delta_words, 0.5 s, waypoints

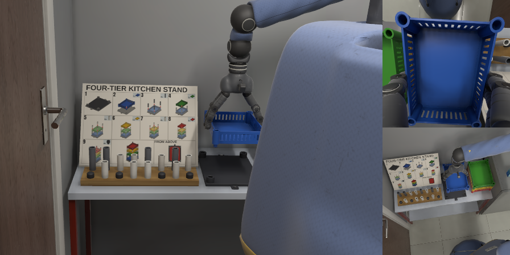R 170 461 1459, 1 100 0, -100 1 -9, 152, tips 0 -94 175, 15 92 177, -15 93 176. Camera 641, 2 31 95, 100 -5 0

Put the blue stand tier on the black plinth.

R left 11 down 88 near 2 tipleft 1 close 4t500537510i500472508m500473508
